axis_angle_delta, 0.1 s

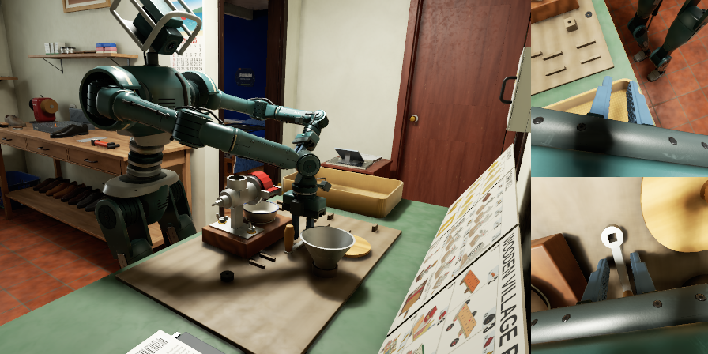R 610 -123 33, 0 0 -100, 97 -24 0, 30. L 439 299 147, -29 -63 -72, -74 63 -24, 22. Base. Camera 852 -991 450, -37 89 -27, 92 39 3

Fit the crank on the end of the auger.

right position: 0.0 0.0 -0.8; rotation: -0.29 -0.83 0.47 0.1
left position: 0.0 0.0 0.0; rotation: -0.35 0.93 0.11 0.1
